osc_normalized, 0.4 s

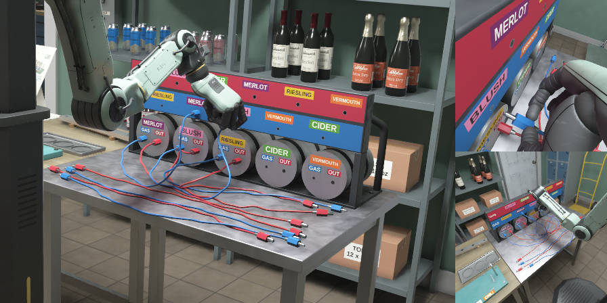R 635 -50 159, 37 15 -92, 4 -99 -14, 2, tips 23 40 129, 28 67 132, 8 54 76, -14 52 68. Base. Camera -860 -985 558, 82 51 -25, 54 -84 7

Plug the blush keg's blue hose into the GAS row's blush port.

[0.056, -0.004, -0.004, -0.004, 0.105, -0.035, 1.00, 0.010, 0.001, -0.005, 0.000, 0.000, 0.000, 0.000, 0.000, 0.000, 0.000, 0.000, 0.000, 0.000, 0.000, 0.000]
